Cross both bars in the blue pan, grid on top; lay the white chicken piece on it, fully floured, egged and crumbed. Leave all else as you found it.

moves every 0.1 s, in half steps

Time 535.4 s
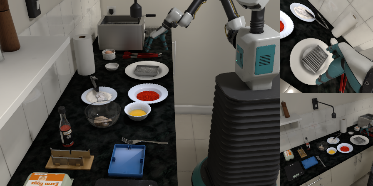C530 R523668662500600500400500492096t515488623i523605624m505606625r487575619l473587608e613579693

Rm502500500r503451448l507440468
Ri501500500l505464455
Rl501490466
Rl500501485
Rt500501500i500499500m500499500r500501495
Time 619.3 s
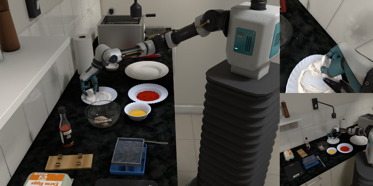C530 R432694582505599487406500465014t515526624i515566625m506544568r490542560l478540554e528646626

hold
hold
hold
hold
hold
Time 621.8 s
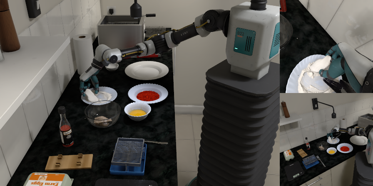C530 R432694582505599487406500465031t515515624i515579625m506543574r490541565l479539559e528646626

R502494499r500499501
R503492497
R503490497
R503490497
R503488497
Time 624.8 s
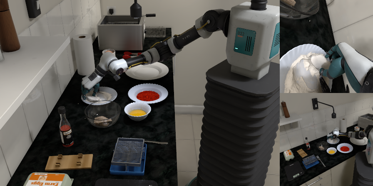C530 R430700584476594523424496435024t515519624i515574625m506543574r490540566l478539559e532655622

hold
hold
R502498499500500500500t500501501
hold
Ri499500501
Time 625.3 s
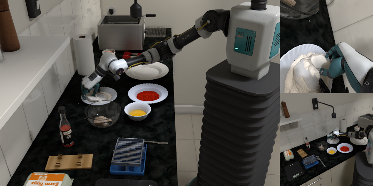C530 R430700584476594523424496435024t515520625i515574625m506543574r490540566l478539559e532655622

hold
Rt501500500
hold
Rt501500499
hold
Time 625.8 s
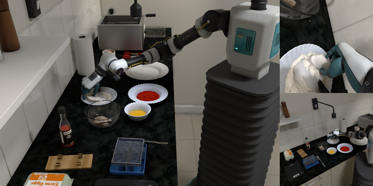C530 R430700584476594522424496435023t515520625i514574626m506543574r490540566l478539559e532655622

hold
Ri501500500
hold
Ri501500499
Rt500499500
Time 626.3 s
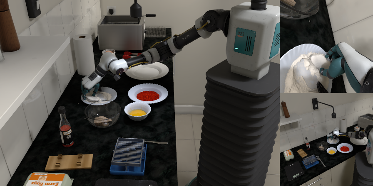C530 R430700584476594522424496435023t515520624i515573626m506543574r490540566l478539559e532655622

hold
hold
hold
Ri499501500
Rt500500501
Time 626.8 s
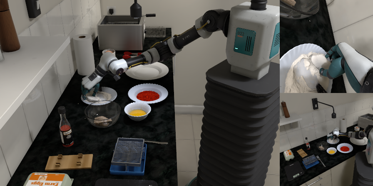C530 R430700584476594523424496435024t515519624i515573625m506543575r490540566l478539559e532655622

Ri499501501
hold
hold
hold
hold
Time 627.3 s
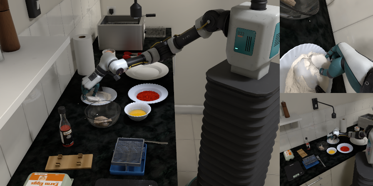C530 R430700584476594523424496435024t515519625i515574626m506543574r490540566l478539559e532655622

hold
Rt500500499
hold
Ri501500500
hold
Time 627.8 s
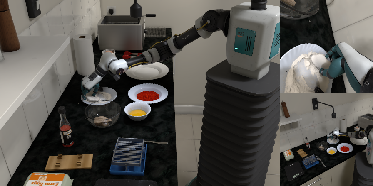C530 R430700584476594523424496435024t515520624i515574626m506543574r490540566l478539559e532655622

hold
hold
Ri500500499
hold
hold
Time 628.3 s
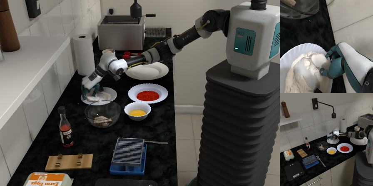C530 R430700584476594523424496435024t515520624i516573625m506543575r490540566l478539559e532655622

Ri499501500
hold
hold
Ri500500501
hold
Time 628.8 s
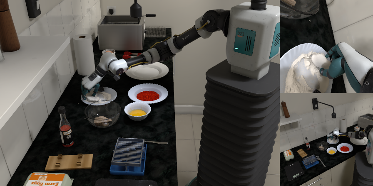C530 R430700584476594523424496435024t515520624i515574625m506543575r490540566l478539559e532655622

hold
hold
hold
hold
hold
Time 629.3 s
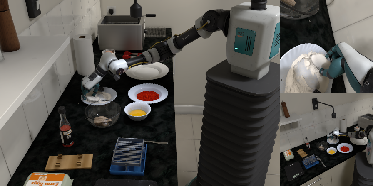C530 R430700584476594523424496435024t515520624i515574626m506543574r490540566l478539559e532655622

hold
R502500501t500511501i501487500
R504502501
R504502501t500512500i500498499
R504502501t500506498i500492498m500500499
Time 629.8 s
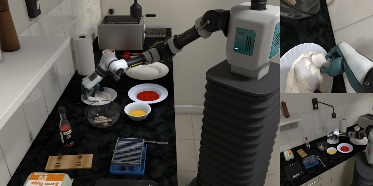C530 R430701584476594523424496435014t514526625i515567626m506543575r490540566l478539559e533655623

R504502501t501509497i501487497m500500497r500500497l500500498
Rl501500497
Rm500500497r500500497
Rm500500497r500500497l501501498
Rm500500497r500500497l500500498
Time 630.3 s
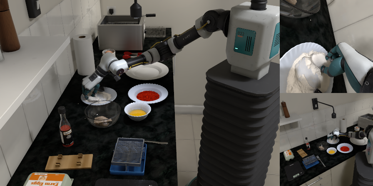C530 R430701585476594523424496435009t514528624i515562625m506543570r490540562l479540556e533655623

Rm500500497r500500497l500500498
Rm500500497r500501498l500500498
Rm500500497r500501498l500501498
Rm500501498
Rr500501499l500501499
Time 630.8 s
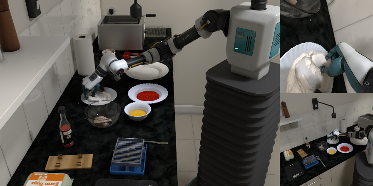C530 R430701585476594523424496435009t514529624i515562625m506544566r490541559l478541553e533655623

hold
Rm500500499r500501499
hold
hold
hold
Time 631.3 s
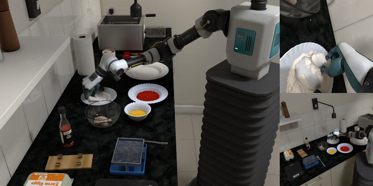C530 R430701585476594523424496435009t514529624i515562625m506544565r490542558l478541552e533655623

hold
hold
hold
hold
hold
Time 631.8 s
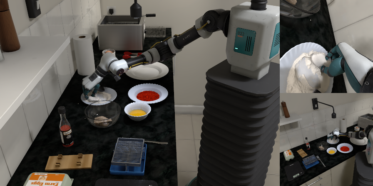C530 R430701585476594523424496435009t514529624i515562625m506544564r490542558l478541552e533655623

hold
hold
hold
hold
hold
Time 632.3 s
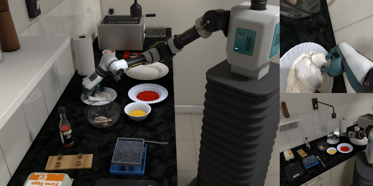C530 R430701585476594523424496435009t514529624i515562625m506544564r490542558l478541552e533655623

R506500502498508499500
R510500503499518498500
R513500504497528495500
R515496505497532495500
R513484500499524498500
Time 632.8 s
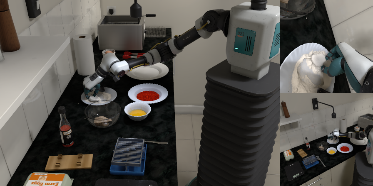C530 R432701586482595524415497448009t514529624i515562625m506544564r490542558l478541552e534656622

R510468495
R505454489502502501500
R503452489504500501500
R503456489
R502464492504500501500t500501500
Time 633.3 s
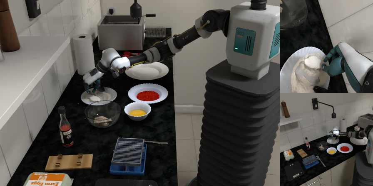C530 R433692584483595527412498452000t515535623i517555623m506544564r490542558l478541552e532654623

R502478494t500496502i499505502m500499510r500498508l501498507
Rt500501500i500501500m500499508r500499507l501498506
R502496499t500498501i499504501m500500507r500499506l500499505
Rt500503500i500498500m500501501r500500501l500500501
R502496499t500505499i500496499m500500497r500500498l500501498
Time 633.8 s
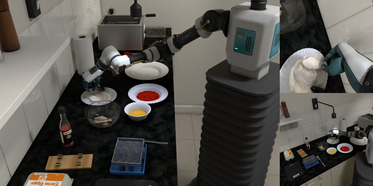C530 R433690583483595528412498452002t515534624i516558625m507543573r490540565l479539559e532654622

Rt500501500i500501500m500500501r500500501l500500501
Rt500498501i500504501
hold
hold
R502500499502494501500t500488500i499512500
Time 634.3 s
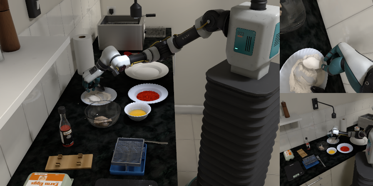C530 R433690583483595528412498452003t515533624i516560625m507543574r490540566l478539560e532654622

R504502499502488501500t500482500i499518500
R504504499502484501500t500485500
R506504500501482502500
R506504500503480503500
R506504500503480503500
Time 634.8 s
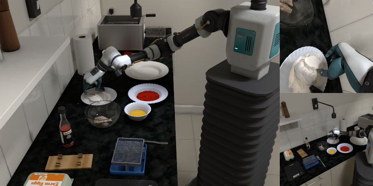C530 R434692583477594527421498439029t515516624i515577625m507543574r490540566l478539560e532652626

R505504497504480501500
R505504497504480501500
R504504499504480501500
R504506499504482501500
R504508499503482503500
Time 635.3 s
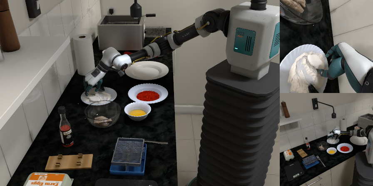C530 R434694583472592526432500427029t515516624i515577625m507543574r490540566l478539560e533649629

R504514501501484502500
R501520502502490501500
R499524502
R500526500500498500500
R502522501
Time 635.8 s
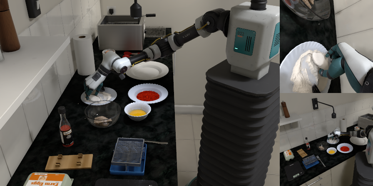C530 R434700584470592525437500422029t515516624i515577625m507543574r490540566l478539560e534651628

R501512502500500500500
R502502501
hold
hold
hold
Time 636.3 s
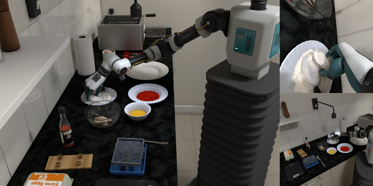C530 R434701584470592525437500423029t515516624i515577625m507543574r490540566l478539560e534652628

hold
hold
hold
hold
Ri500501501
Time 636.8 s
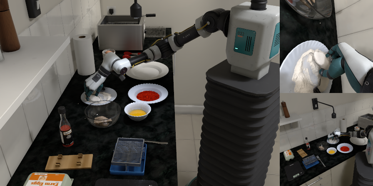C530 R434701584470592525437500423029t515516624i515577625m507543574r490540566l478539560e534652628

hold
hold
hold
R502502501t500512500i500487500
Ri500486500
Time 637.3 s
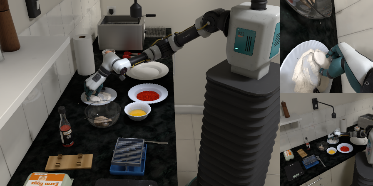C530 R434701584470592525437500423021t515522625i515571626m507543574r490540566l478539560e534652628

R502504501t500512500i501486499
R504502501i501492499
Rt501506499i502490498m500500499r500500499l500500499
R504502501t501508498i502488497m500500497r500500497l501500497
Ri502488497
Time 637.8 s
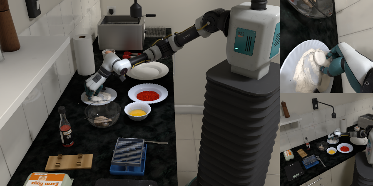C530 R434702584470592525437500423013t515526625i515564626m507544572r490540564l479539558e534653628

Rm500500497r500500497l501500497
Rm500500497r500500497
Rm500500497l500500498
Rm500500497r500501498l500501498
Rm500500497
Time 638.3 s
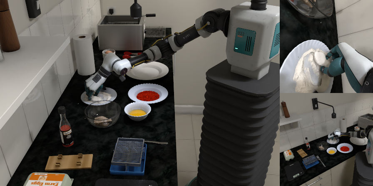C530 R434702584470592525437500423012t515527625i516563626m507544567r491540560l479540554e534653628

Ri501491498r499501499l500501499
Rr499501499
hold
Rr500501499
hold
